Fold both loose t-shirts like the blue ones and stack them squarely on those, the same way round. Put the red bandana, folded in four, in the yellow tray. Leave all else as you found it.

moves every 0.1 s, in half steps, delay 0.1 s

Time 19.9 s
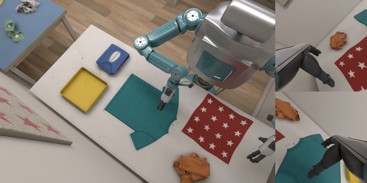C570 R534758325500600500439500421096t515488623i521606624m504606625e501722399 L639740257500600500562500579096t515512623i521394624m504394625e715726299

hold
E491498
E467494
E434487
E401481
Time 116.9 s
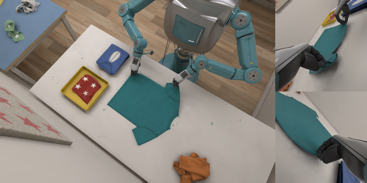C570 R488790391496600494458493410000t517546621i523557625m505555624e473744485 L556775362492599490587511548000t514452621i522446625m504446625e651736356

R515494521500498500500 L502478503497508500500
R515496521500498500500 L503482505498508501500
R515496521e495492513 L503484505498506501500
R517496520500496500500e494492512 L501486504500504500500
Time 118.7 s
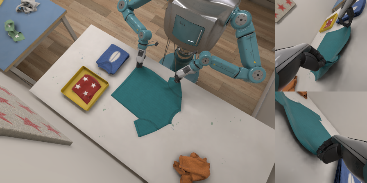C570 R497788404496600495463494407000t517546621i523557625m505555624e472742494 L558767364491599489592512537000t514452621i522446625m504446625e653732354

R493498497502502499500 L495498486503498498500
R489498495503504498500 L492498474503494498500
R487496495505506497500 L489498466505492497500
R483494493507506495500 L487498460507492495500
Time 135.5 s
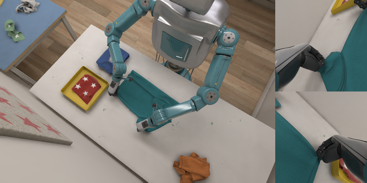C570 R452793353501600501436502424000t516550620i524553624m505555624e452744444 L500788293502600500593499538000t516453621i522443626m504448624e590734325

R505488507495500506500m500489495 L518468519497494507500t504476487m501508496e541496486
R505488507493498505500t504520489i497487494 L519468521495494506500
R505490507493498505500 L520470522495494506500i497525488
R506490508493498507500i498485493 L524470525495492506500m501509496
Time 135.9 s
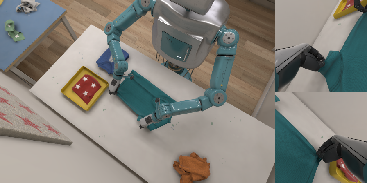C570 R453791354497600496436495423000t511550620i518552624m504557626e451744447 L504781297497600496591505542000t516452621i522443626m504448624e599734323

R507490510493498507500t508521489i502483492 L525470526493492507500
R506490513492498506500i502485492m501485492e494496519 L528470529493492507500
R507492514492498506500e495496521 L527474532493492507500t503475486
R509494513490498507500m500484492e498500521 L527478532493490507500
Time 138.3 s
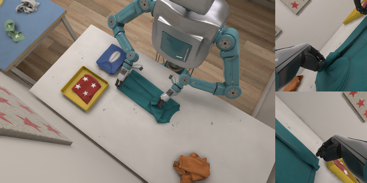C570 R460790364471588463451453426000t514557618i522544621m503553625e455748467 L529785328471589464568546558000t516452621i523443626m504448624e631754342

L501504502
hold
hold
Rt504510495i498494497m502491496
R500502500502500499500t502503498i500499500m501494497
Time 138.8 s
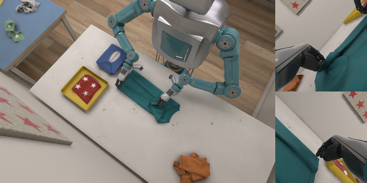C570 R460790365471588463452453426000t514557618i521544621m503553625e455748467 L529786329471588463567546558000t516452621i523443626m504448624e631754342

R500504500503500498500t501496501i501503502m501496498 L501500502498500501500
R501506502505500494500t500489504i502507505m501499500 L502502506498498504500
R505510504507500493500t499488504i502507505 L502504510498498504500
R506510505510500493500 L504504512498498504500
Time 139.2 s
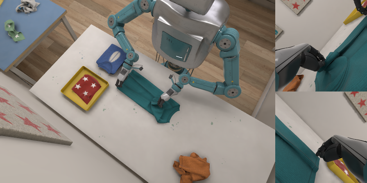C570 R460791365474590466450457425000t514555618i522547624m504553625e455748467 L529786329470587462566548558000t516452621i523443626m504448624e631755343

R505510507513500491500t498490502 L505506514496498505500
R506508508512500492500i502504501m500499500 L503506515496498505500
R506504508t497492502 L504506512497498502500
Rt497492502
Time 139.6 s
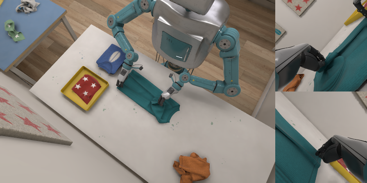C570 R462794367478594473448465422000t514552617i523547625m504551625e454748466 L530787332468586460564551558000t516452621i523443626m504448624e632757346

Ri503506502
Rt496493502i503507502
Rt496493502m500501500
hold
R501500502t495492501 L501500502
R503500505t496494501i503508502 L502502506498500501500
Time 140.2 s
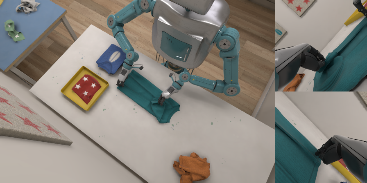C570 R462794367478594473448465422000t514551617i524547625m504551625e454748466 L530787333468585459563551558000t516452621i523443626m504448624e632757346

R506500508t496493501m500502500 L504504509497500502500
R508502509t496490502i504510502m500504501 L504504512497500502500
R510502510t496487503i504511503m500506502 L504504512497500502500
R508502512t496487503i503511503m500507502 L504504512497500502500
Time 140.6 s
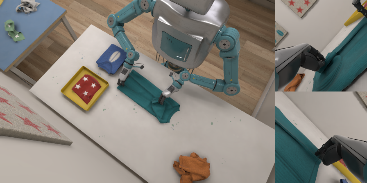C570 R464794369478594473448465422000t514548616i526551626m504551624e454748467 L531788335467584457563554557000t516452621i523443626m504448624e633758348

R508502512t497489504i500507502 L504506512498500504500
R510500510t500494503i499505501m500503500 L504506512498498504500
R510500510t501497503i498504501 L505504511497498502500
R507502510t502498503 L505504511497500502500
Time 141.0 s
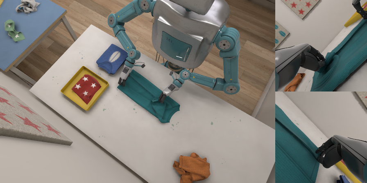C570 R466794372478594473448465422007t511536621i525557628m504558626e455748469 L532789337465582455561556556000t516452621i523444626m504448624e634759351

R507502510t502499502i498503500 L502504510
R506502508i499501499 L503504508498500501500
R503500505t502500501i499501499 L502502506
R502500503i499503500 L501502504498500501500
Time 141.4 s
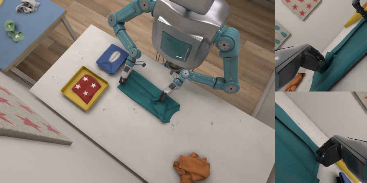C570 R467794373478594473448465422007t513535623i523555627m504558626e455748470 L532790339464581454561557555000t516452621i523444626m504448624e635760352

Ri499504500
Ri500504500
Rt501501501i500504500
Ri500504499
Rt501500501i500507500m501501500 L501500502
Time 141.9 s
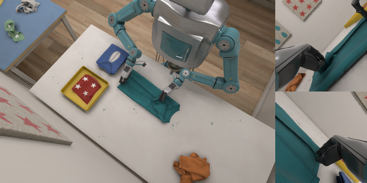C570 R467794373478594473448465422006t514535624i521555627m504558626e455748470 L532790339464581454560558555000t516452621i523444626m504448624e635760352

R501498502 L504502502
R503498505t500499500i500502499 L506504505
R505496507t500498500i500500499m500502500 L507504507
R507496507 L507504507t503476487
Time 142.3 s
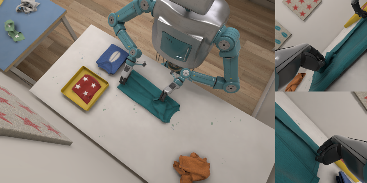C570 R467794374478594473448465422010t515535624i521560626m504559626e455748471 L533790340464581454560558555000t516452621i523444626m504448624e636760353

R507494507501500497500t500497500i500502500m500503500 Lt502484492i497518492m501505497
R505490507 L503502505t500499499i497508496m500500499
R503486505503500498500t500496500i500504500m500504500 L503500505t499514503i498496499m500492501
R504484502505500497500t500498500i500502500m500502500 L503500505t499512503i497500499m500495501
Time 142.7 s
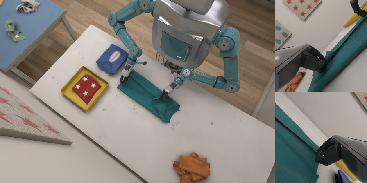C570 R469792375480594473448467422015t515532624i521561626m504562626e455747472 L534791341464581454560558555000t516453621i523443626m504447624e636760354

R501482502507500495500t500496500i500505500m500504500 L502500503t499519503i498495499m500490501
R500482500507500495500t500498500i500502500m500501500 L502500503t500508501i499497500m500496500
R500482500507500495500t500495500i500505500m500505500 L506500505503500498500t500507500i500494500m500494500
R501482502507500495500t501498500i500501500m500502500 L508500509507500495500t500501500i501497501m500498500
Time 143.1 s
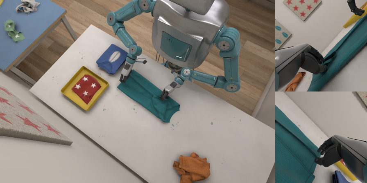C570 R469789376483596478447472420022t515528624i521566626m504565626e453746470 L535791342464581454560558555016t515469624i520439625m504438625e637760354

R500482500505498497500t501496500i500504500m500504500 L511498512510500493500t500502500i501496500m500497500
R499484498505498497500t500499500i500501500m500501500 L515498514512500489500t500502500i500497500m500498500
R499486498505496497500t500496500i500504500m500503500 L516498513514502485500t500502500m500498500e501490484
R499486498505496497500t500498500i500502500 L514494510516506484500t500502500i500498500m500498500
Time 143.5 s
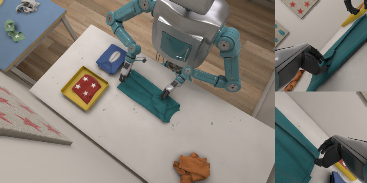C570 R469785376486597481447476419029t515525624i521569626m504569626e451744469 L538791345469587461564549559022t515472624i521434625m504434625e638759353

R499486498505496497500t500497500i500503500m500503500 L513488505517510483500
R498486497505496497500 L516484501515510483500t500502500
R498486497505496497500t500497500i500502500m500502500e488486489 L513480498513514484500t500501500
R498488497505498497500t500498500e488486489 L512480492511516485500t500502500i500499500m500499500
